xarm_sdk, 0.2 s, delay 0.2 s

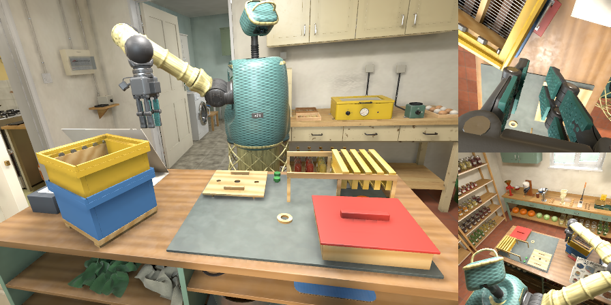R 699 -371 323, 7 1 -100, -97 24 -7, 27. Base. Camera 1518 -21 497, -94 -10 -34, -8 99 -7
arm.set_servo_cartesian([698.7, -371.1, 322.9, -176.1, 1.6, -103.7])
arm.set_gripper_position(204)
base.move(0.0, 0.0, 0.0)

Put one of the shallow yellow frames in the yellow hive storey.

arm.set_servo_cartesian([695.8, -263.6, 308.6, -173.8, 3.6, -87.8])
